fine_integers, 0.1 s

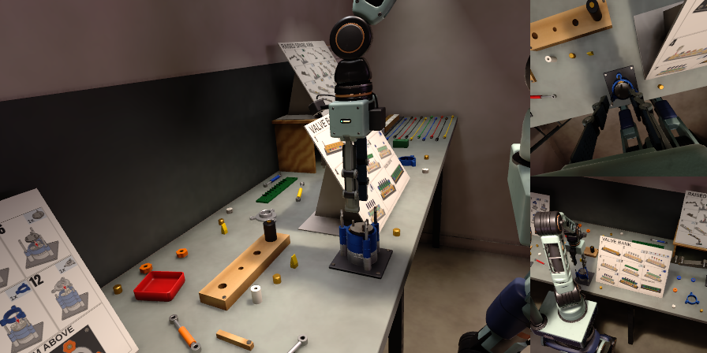R 349 97 149, 1 0 -100, -1 -100 0, 45. Base. Camera 167 706 411, 50 -80 -31, -86 -49 -12
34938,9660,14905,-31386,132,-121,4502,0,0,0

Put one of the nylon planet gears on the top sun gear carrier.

36163,13927,15605,-31467,-417,20,2880,-7,17,0
